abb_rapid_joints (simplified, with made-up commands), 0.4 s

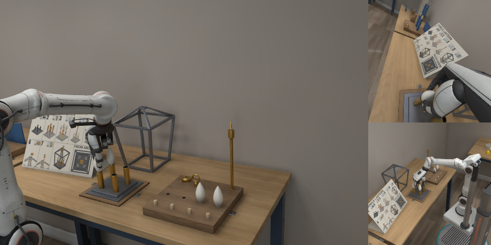R joints -10 -6 112 16 70 -91, 484 203 107, -2 -1 -100, 37 93 -2, 13, tips 21 42 176, 22 90 178, 9 63 96, -14 58 85, -30 57 77. Torso joints 377. Base. Camera -231 -965 680, 69 65 -31, 67 -74 -6
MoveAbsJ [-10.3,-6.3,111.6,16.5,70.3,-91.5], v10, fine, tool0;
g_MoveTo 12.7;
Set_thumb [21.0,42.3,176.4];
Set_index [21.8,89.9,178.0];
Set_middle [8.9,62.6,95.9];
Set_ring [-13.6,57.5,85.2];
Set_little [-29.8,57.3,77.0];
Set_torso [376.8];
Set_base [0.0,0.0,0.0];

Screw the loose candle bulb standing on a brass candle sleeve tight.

MoveAbsJ [-16.3,-14.7,119.5,7.7,51.1,-48.9], v100, fine, tool0;
g_MoveTo 0.5;
Set_thumb [24.3,69.1,167.6];
Set_index [25.9,63.3,169.0];
Set_middle [9.0,62.7,90.5];
Set_ring [-14.6,58.5,81.2];
Set_little [-30.2,58.7,72.8];
Set_base [0.1,0.1,0.0];
